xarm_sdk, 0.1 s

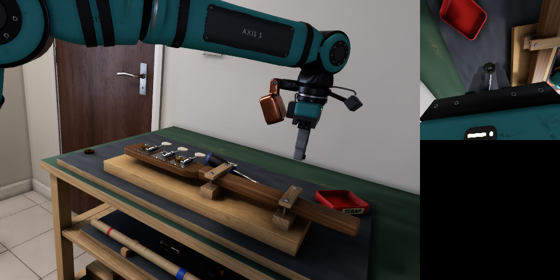R 702 -504 139, 0 0 -100, -100 -3 0, 24. Camera 66 -582 335, 86 42 -30, 47 -88 11
arm.set_servo_cartesian([702.4, -504.5, 139.5, -180.0, 0.2, -88.2])
arm.set_gripper_position(188)

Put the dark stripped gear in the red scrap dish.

arm.set_servo_cartesian([731.9, -581.8, 131.4, -180.1, -0.2, -86.7])
arm.set_gripper_position(0)
